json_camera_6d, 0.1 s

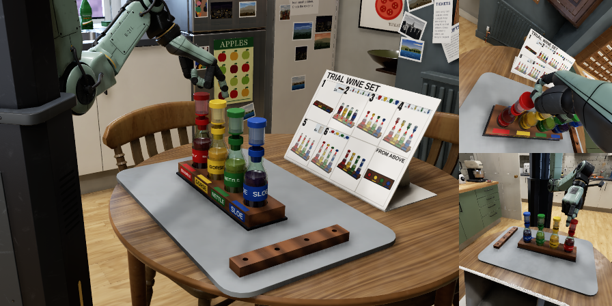R -82 -146 1328, -1 94 35, 98 -6 17, 0, tips 41 93 114, 37 132 145, 7 48 78, -13 45 71. Base. Camera 576, 0 -94 -35
{"arm": {"position": [-0.082, -0.146, 1.328], "rotation": [-0.178, -0.342, 0.923, 0.984, -0.057, 0.169], "gripper": 0.000, "thumb": [0.041, 0.093, 0.114], "index": [0.037, 0.132, 0.145], "middle": [0.007, 0.048, 0.078], "ring": [-0.013, 0.045, 0.071]}, "base": [0.000, 0.000, 0.000]}

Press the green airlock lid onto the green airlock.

{"arm": {"position": [-0.083, -0.146, 1.328], "rotation": [-0.180, -0.342, 0.922, 0.984, -0.060, 0.169], "gripper": 0.000, "thumb": [0.042, 0.094, 0.114], "index": [0.037, 0.132, 0.145], "middle": [0.007, 0.048, 0.077], "ring": [-0.013, 0.045, 0.071]}, "base": [0.000, 0.000, 0.000]}
